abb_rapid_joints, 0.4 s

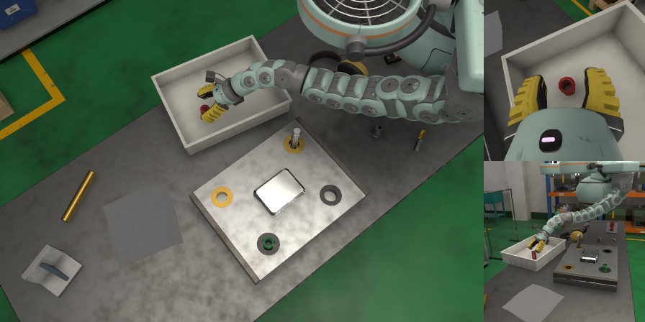R joints 108 20 -1 7 34 -16 134, 174 -612 22, 23 -75 -62, -96 -28 -1, 56. Torso joints 591. Camera 785 -397 1159, -37 -7 -93, -13 99 -2
MoveAbsJ [107.7,20.4,-1.1,7.0,33.7,-16.0,134.0], vmax, fine, tool0;
g_MoveTo 55.9;
Set_torso [590.9];

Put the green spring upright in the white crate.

MoveAbsJ [107.0,20.5,-0.6,6.7,34.6,-15.8,133.2], vmax, fine, tool0;
g_MoveTo 54.5;
Set_torso [628.9];
